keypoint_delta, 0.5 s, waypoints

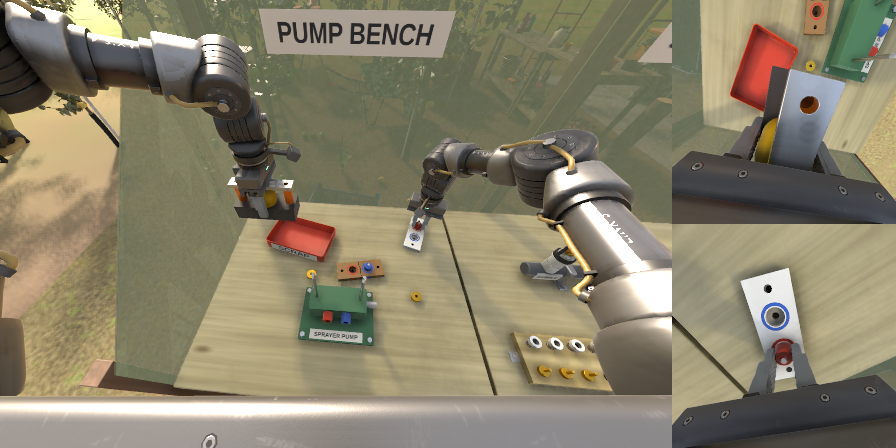R 297 617 516, 0 100 0, -91 0 41, 22. L -171 395 399, 0 100 0, -9 0 -100, 56. Base. Head 0 50. Camera 652, 0 77 64, 100 0 0

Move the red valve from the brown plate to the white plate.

R500504499518501493481500509 L500498499501500511499500490 B500500500
